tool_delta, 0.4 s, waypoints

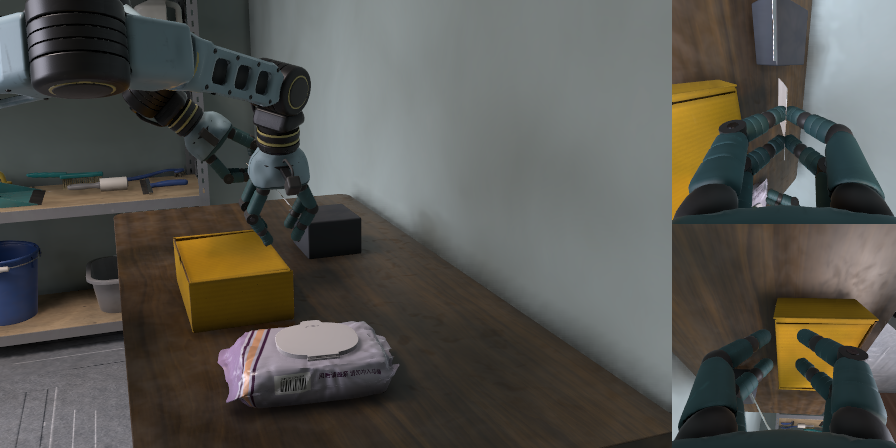R -89 296 1010, -5 96 26, -95 4 -32, 26, tips 19 -21 131, 19 21 131, -19 21 131, -19 -21 131. L -146 251 1207, 71 66 23, 63 -75 21, 0, tips 18 7 129, 19 -3 129, -19 -4 129, -19 7 130. Base. Camera 445, 0 28 96, 100 1 0

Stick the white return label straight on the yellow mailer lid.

R501500500500500500499t500500500i500500500m500500500r500500500 L410444455500500500501t500485492i500521486m500521487r500474483 B500500500
